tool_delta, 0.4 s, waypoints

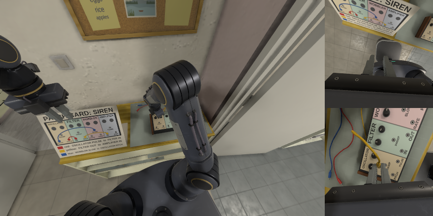R -23 616 439, 14 97 19, 53 9 -85, 9. L -344 315 215, 0 100 0, 92 0 38, 22. Base. Camera 745, 0 77 63, 100 0 0

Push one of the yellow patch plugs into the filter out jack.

R541553509499533488491 L500500500500500500500 B500500500
